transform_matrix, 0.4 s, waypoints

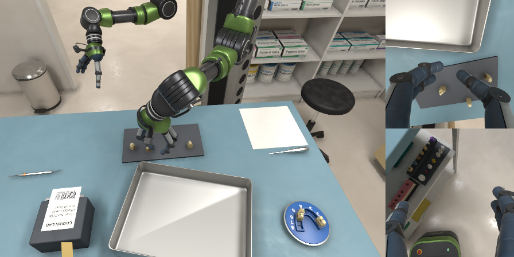R 582 -231 40, 49 0 -87, -2 -100 -1, 126, tips 0 -75 146, 12 74 147, -12 74 147. L 656 309 112, 0 2 -100, 54 -84 -2, 26, tips 0 19 145, 12 -18 146, -12 -29 147. Base. Camera 923 680 703, -50 -44 -75, -69 73 3
right matrix: 0.873 -0.020 0.488 0.582 -0.024 -1.000 0.002 -0.231 0.488 -0.014 -0.873 0.040; gripper: 0.126; thumb: 0.000 -0.075 0.146; index: 0.012 0.074 0.147; middle: -0.012 0.074 0.147
left matrix: 0.839 0.544 -0.002 0.656 0.543 -0.839 0.019 0.309 0.009 -0.017 -1.000 0.112; gripper: 0.026; thumb: 0.000 0.019 0.145; index: 0.012 -0.018 0.146; middle: -0.012 -0.029 0.147
base: 0.000 0.000 0.000

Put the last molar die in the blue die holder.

right matrix: 0.872 -0.020 0.488 0.582 -0.025 -1.000 0.004 -0.231 0.488 -0.015 -0.873 0.040
left matrix: 0.724 0.638 -0.262 0.672 0.650 -0.758 -0.049 0.210 -0.230 -0.135 -0.964 0.091
